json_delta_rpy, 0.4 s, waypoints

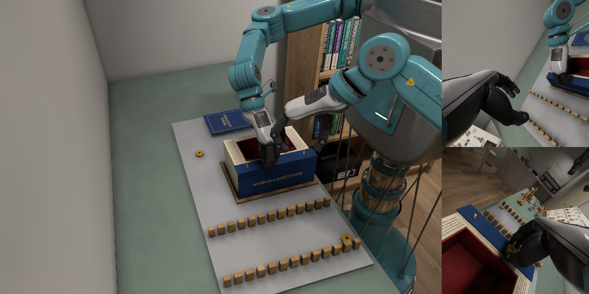R 479 53 129, 0 -1 -100, -7 100 -1, 17, tips 16 30 124, 24 62 125, 6 62 126. L 482 229 311, 0 0 -100, -90 43 0, 46, tips 15 -16 124, 24 -77 125, 7 -77 125. Base. Camera 756 698 748, -18 -75 -64, -96 28 -5

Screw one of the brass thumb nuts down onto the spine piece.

{"right": {"position": {"x": 0.6, "y": 0.4, "z": 0.8}, "rotation": {"roll": 0.4, "pitch": 0.0, "yaw": -29.5}, "grip": 0.02, "thumb": {"thumb_x": 0.9, "thumb_y": 19.5, "thumb_z": -6.8}, "index": {"index_x": -1.5, "index_y": -8.2, "index_z": -2.5}, "middle": {"middle_x": -0.5, "middle_y": -10.4, "middle_z": -4.3}}, "left": {"position": {"x": 0.4, "y": -0.1, "z": -0.3}, "rotation": {"roll": 0.1, "pitch": 0.0, "yaw": 0.0}, "thumb": {"thumb_x": 0.0, "thumb_y": -0.3, "thumb_z": 0.0}, "index": {"index_x": 0.0, "index_y": 0.1, "index_z": 0.0}, "middle": {"middle_x": 0.0, "middle_y": 0.1, "middle_z": 0.0}}}
